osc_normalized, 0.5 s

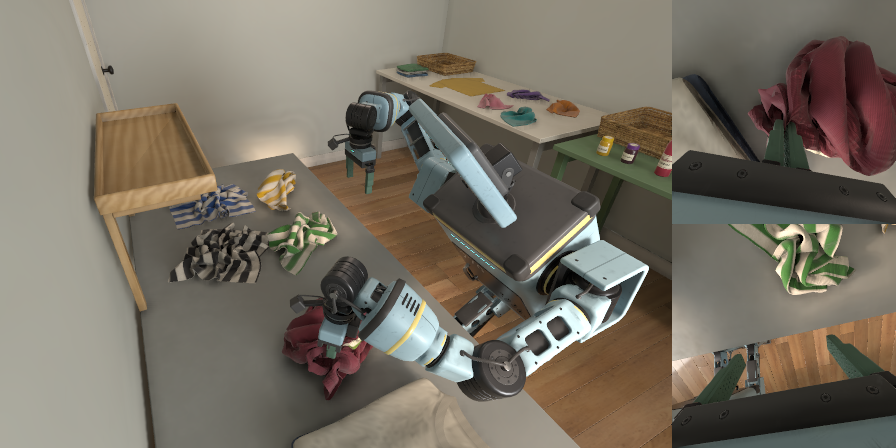R 317 -385 1022, 0 0 -100, 0 -100 0, 110. L 629 74 903, 8 -9 -99, -67 -74 1, 4. Base. Camera 870 584 1611, -36 -75 -56, -90 44 0

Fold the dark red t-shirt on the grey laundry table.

[0.000, 0.000, 0.000, 0.000, 0.000, 0.000, -1.00, -0.067, -0.138, 0.429, -0.122, -0.188, 0.101, 1.00, 0.000, 0.000, 0.000]
